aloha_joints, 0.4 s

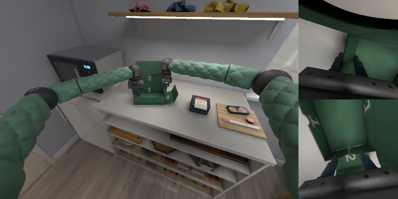R joints 89 33 -93 89 89 -86 -34, 862 -117 79, 0 0 -100, 100 0 0, 67. L joints 78 32 -82 90 74 -88 57, 877 101 41, 11 0 -99, 1 -100 0, 34. Torso joints 650. Base. Head 0 38. Camera 149 0 561, 78 0 -62, 0 -100 0
[1.366, 0.558, -1.430, 1.563, 1.292, -1.535, 1.001, 0.31, 1.553, 0.583, -1.627, 1.557, 1.550, -1.495, -0.594, 0.61, 0.650, 0.000, 0.000, 0.000, 0.000, 0.662]

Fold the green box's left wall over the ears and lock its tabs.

[1.356, 0.634, -1.472, 1.720, 1.031, -1.382, 1.127, 0.15, 1.546, 0.582, -1.632, 1.557, 1.544, -1.488, -0.595, 0.61, 0.648, 0.000, 0.000, -0.001, -0.001, 0.665]
